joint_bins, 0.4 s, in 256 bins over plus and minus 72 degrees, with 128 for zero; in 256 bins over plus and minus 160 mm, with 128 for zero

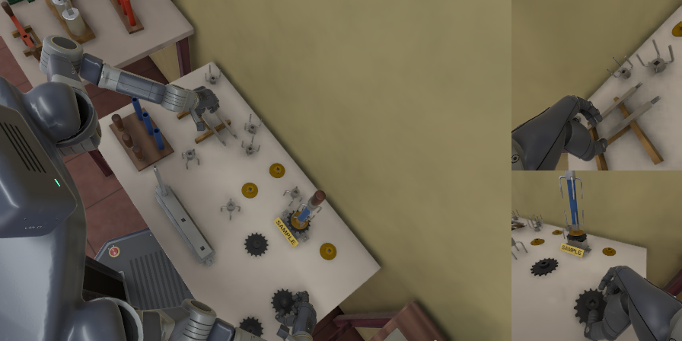R joints 13 28 34 57 32 -93 -58, 477 -263 771, -24 50 -84, 90 43 0, 25, tips 16 19 106, 17 74 107, 6 44 74, -10 40 66, -21 39 60. L joints 89 67 -120 99 20 -49 58, 425 425 818, -5 17 -98, -95 -30 0, 30, tips 15 -24 125, 24 -70 125, 6 -69 125, -10 -40 66, -22 -39 59. Torso joints 620. Base. Camera 255 -244 1946, 22 33 -92, 94 -33 10

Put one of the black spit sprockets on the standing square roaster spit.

127 126 128 122 129 134 124 64 128 128 128 128 128 128 128 128 128 128 128 128 128 128 128 128 128 128 128 128 128 128 80 128 128 128 128 128 128 128 128 128 128 128 128 128 128 128 128 128 128 128
